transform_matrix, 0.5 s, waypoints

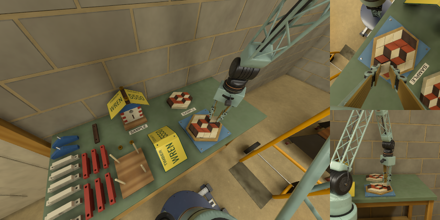R 580 197 90, 0 0 -100, -1 100 0, 33. Base. Camera 45 251 671, 54 34 -77, 53 -85 0
matrix: -1.000 -0.012 0.003 0.580 -0.012 1.000 -0.002 0.197 -0.003 -0.002 -1.000 0.090; gripper: 0.033
base: 0.000 0.000 0.000

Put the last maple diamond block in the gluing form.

matrix: -1.000 -0.012 0.004 0.580 -0.012 1.000 -0.002 0.197 -0.004 -0.002 -1.000 0.082; gripper: 0.025
